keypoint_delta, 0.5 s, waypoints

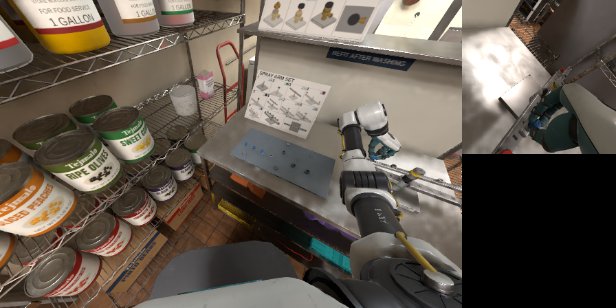R 613 504 428, 7 99 -9, 95 -10 -31, 4, tips 14 38 124, 25 55 125, 6 58 125, -10 43 56, -22 42 51. Base. Camera 1525, 0 76 66, 100 0 0

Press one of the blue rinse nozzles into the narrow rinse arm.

R496513501508500497499500500t504513495i496489496m500491496r500500500l501499501 B500500500
